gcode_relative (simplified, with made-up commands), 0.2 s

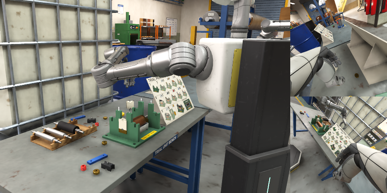R 407 -449 351, 0 0 -100, 57 82 0, 34, tips 14 26 134, 25 76 136, 7 76 136, -11 76 131. L 729 198 203, -18 -14 -97, -64 77 0, 42, tips 14 -22 134, 25 -80 135, 6 -80 135, -12 -80 131. Base. Camera -696 750 539, 88 -41 -26, -42 -91 2

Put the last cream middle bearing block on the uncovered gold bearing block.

T1 G91 G1 X0.0 Y0.0 Z0.0 A0.0 B0.0 C0.0 S33.9
T2 G91 G1 X43.2 Y-14.1 Z-28.6 A0.1 B0.0 C9.6 S42.1
